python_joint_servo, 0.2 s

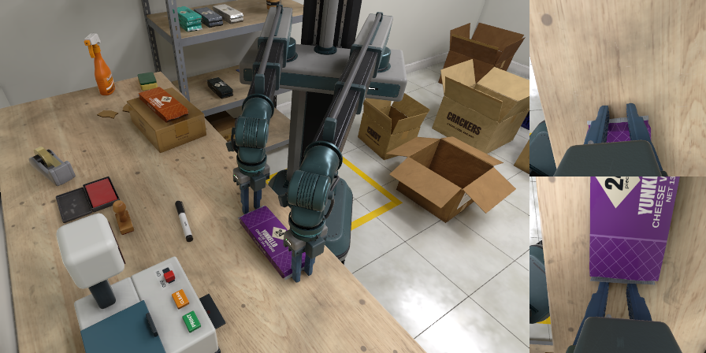R joints -6 147 147 -2 -92 -38, 736 -103 17, -3 -3 -100, 70 -71 0, 22. L joints -8 220 233 -2 -89 54, 904 56 17, 3 3 -100, 71 -70 0, 22. Torso joints 667. Camera 1375 73 692, -74 -16 -65, -22 98 1
right.servo_j([-0.108, 0.147, 0.147, -0.029, -1.603, -0.669])
right.gripper.move(0.022)
left.servo_j([-0.142, 0.220, 0.233, -0.034, -1.545, 0.935])
left.gripper.move(0.022)
torso.move(0.667)

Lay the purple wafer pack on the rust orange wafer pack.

right.servo_j([-0.113, 0.149, 0.149, -0.020, -1.592, -0.663])
left.servo_j([-0.149, 0.219, 0.232, -0.025, -1.552, 0.940])
